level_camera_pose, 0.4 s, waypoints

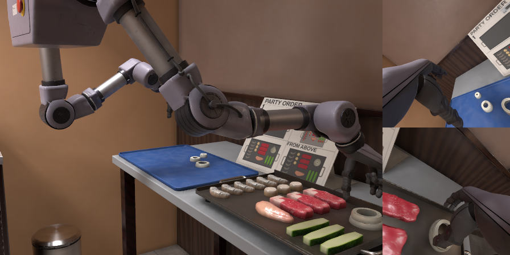R 425 319 889, 0 100 0, 95 0 30, 73, tips 15 3 125, 24 91 126, 5 90 125, -11 40 66, -27 38 59. L -49 173 1447, 16 88 45, -57 45 -68, 96, tips 15 12 123, 26 -105 124, 5 -106 125, -16 -106 122, -40 -102 103. Base. Camera 1261, 0 17 98, 100 0 0
R606580472500600500595500530073t500500500i500500500m500500500r500500500l500500500 L488543612516588545443545432096t500500500i500500500m500500500r500500500l500500500 B500500500

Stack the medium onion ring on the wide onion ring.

Rr500500499 L487543612516588545442545432096 B482545595
